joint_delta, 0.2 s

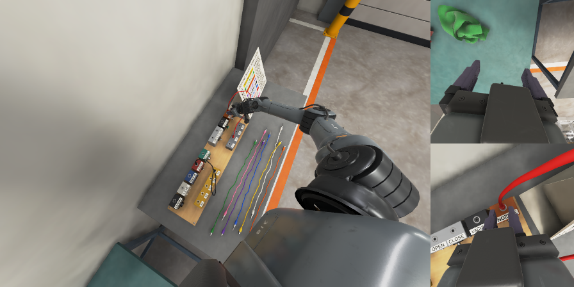R joints 16 52 -38 63 -23 -10 62, 534 -524 123, 58 1 -81, 2 -100 0, 28. L joints -2 3 67 102 13 -104 -79, 167 627 222, 0 0 -100, 0 -100 0, 94. Torso joints 728. Base. Head -45 68. Camera 200 -40 975, 26 -26 -93, -71 -71 0

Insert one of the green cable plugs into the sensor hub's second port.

R403574545653512461585500 B500500500
